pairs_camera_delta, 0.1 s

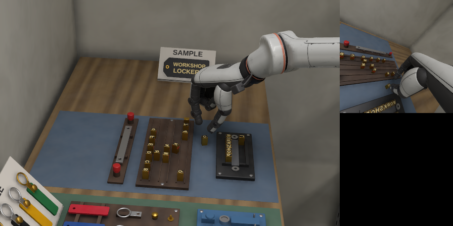R 88 22 1403, -13 80 59, -73 -48 49, 6, tips 21 46 176, 22 86 178, 9 62 106, -14 57 94, -30 55 85. Base. Camera 799, 3 -86 -51

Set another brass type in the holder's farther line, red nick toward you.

position x=+0 y=+0 z=+1 rotation rx=+0.1 ry=-6.5 rz=-3.3 grip=+1 thumb thumb_x=+0 thumb_y=+1 thumb_z=+0 index index_x=+0 index_y=-1 index_z=+0 middle middle_x=+0 middle_y=+0 middle_z=+0 ring ring_x=+0 ring_y=+0 ring_z=-1 little little_x=+0 little_y=+0 little_z=+0
